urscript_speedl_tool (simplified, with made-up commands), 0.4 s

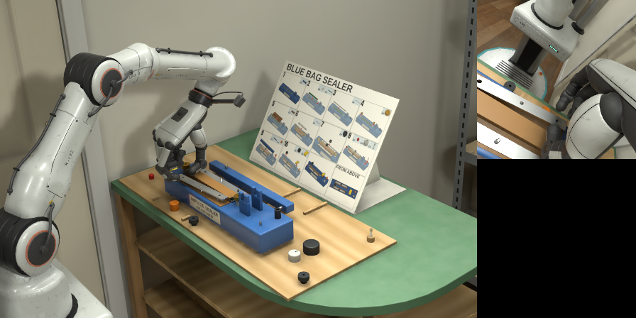R -186 877 1688, -1 100 -1, -79 -1 -61, 13, tips 24 42 155, 24 91 157, 9 62 105, -14 57 94, -30 55 84. Base. Camera 960, -2 44 90, 100 5 0

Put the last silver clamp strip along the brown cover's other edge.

speedl(in_tool([0.000, -0.001, 0.006, 0.00, 0.00, 0.00]), a=5)
rq_move(240)
set_thumb([0.000, 0.011, 0.002])
set_index([0.002, -0.010, 0.000])
set_middle([0.000, 0.000, 0.000])
set_ring([0.000, 0.000, 0.000])
set_little([0.000, 0.000, 0.000])
set_base([0.000, 0.000, 0.000])
